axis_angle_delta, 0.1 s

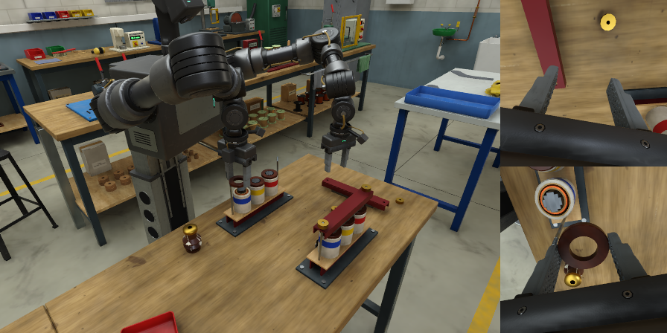R 341 -101 200, 0 0 -100, 99 -17 0, 57. L 547 202 149, 0 -1 -100, -53 -85 1, 60. Base. Camera 793 -754 695, -46 74 -49, 86 51 -3

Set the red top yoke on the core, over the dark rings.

right position: -2.2 4.3 -0.8; rotation: 0.68 0.73 0.00 0.3; gripper: 4.3
left position: 4.1 3.6 -0.9; rotation: 0.04 0.00 1.00 13.0
base: 0.0 0.0 0.0
